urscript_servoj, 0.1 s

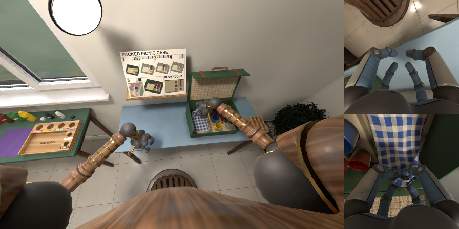R joints -99 -47 74 106 32 -65 -10, 666 -339 153, 45 6 -89, 63 69 36, 5, tips 0 -14 173, 10 -4 172, -1 11 173, -9 1 172. L joints -92 -39 54 127 38 -92 -24, 402 145 148, -1 -18 -98, -25 95 -17, 40, tips 0 30 179, 29 0 179, 0 -29 179, -29 0 179. Torso joints 555. Base. Camera 104 -10 1006, 53 -7 -84, -13 -99 0
servoj([-1.7317, -0.8141, 1.2897, 1.8530, 0.5623, -1.1427, -0.1689]) # right
rq_move(248) # right
set_thumb([0.000, -0.014, 0.173]) # right
set_index([0.010, -0.004, 0.172]) # right
set_middle([-0.001, 0.011, 0.173]) # right
set_ring([-0.009, 0.001, 0.172]) # right
servoj([-1.6130, -0.6846, 0.9484, 2.2166, 0.6613, -1.6068, -0.4177]) # left
rq_move(203) # left
set_thumb([0.000, 0.030, 0.179]) # left
set_index([0.029, 0.000, 0.179]) # left
set_middle([0.000, -0.029, 0.179]) # left
set_ring([-0.029, 0.000, 0.179]) # left
set_torso([0.555])
set_base([0.000, 0.000, 0.0000])

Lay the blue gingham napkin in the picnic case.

servoj([-1.7229, -0.8212, 1.2852, 1.8526, 0.6155, -1.1593, -0.1840]) # right
rq_move(255) # right
set_thumb([0.000, 0.005, 0.160]) # right
set_index([-0.018, 0.000, 0.150]) # right
set_middle([-0.001, -0.018, 0.150]) # right
set_ring([0.018, 0.000, 0.151]) # right
set_index([0.030, 0.000, 0.179]) # left
set_middle([0.000, -0.030, 0.179]) # left
set_base([0.000, 0.000, 0.0002])
